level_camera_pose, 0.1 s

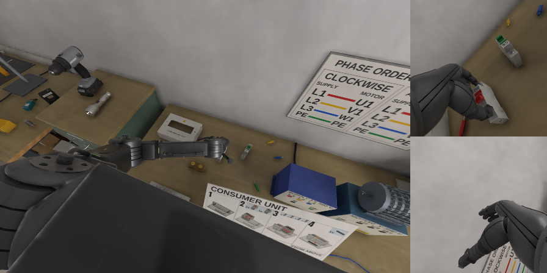R 501 23 154, -16 -8 98, 97 15 17, 81, tips 13 -10 103, 18 89 104, 3 89 105, -11 90 102, -24 88 86. L 88 676 339, 0 100 0, -50 0 -86, 30, tips 12 -9 104, 13 -66 105, 5 -36 62, -8 -34 55, -18 -33 50. Base. Head 22 58. Camera 1515, 0 85 53, 100 0 0
R625506289484492598597515517081t500500500i500500500m500500500r500500500l500500500 L522669335500600500450500414030t500500500i500500500m500500500r500500500l500500500 B500500500 E500500

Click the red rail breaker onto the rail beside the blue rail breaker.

L522669335500600500450500414013t501491499i501509499m500500499l500500499 E499500
